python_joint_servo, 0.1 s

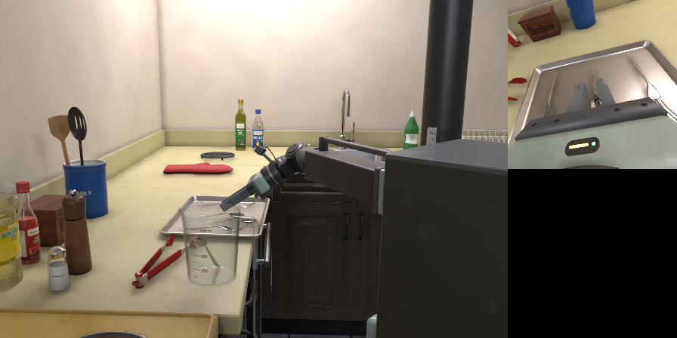R joints -70 286 52 -67 -74, 177 916 44, -56 61 -56, 74 68 0, 26. Torso joints 598. Camera -654 -128 410, 66 73 -19, 74 -67 0
arm.servo_j([-1.229, 0.286, 0.916, -1.172, -1.284])
arm.gripper.move(0.026)
torso.move(0.598)

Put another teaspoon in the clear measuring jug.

arm.servo_j([-1.251, 0.296, 0.868, -1.165, -1.250])
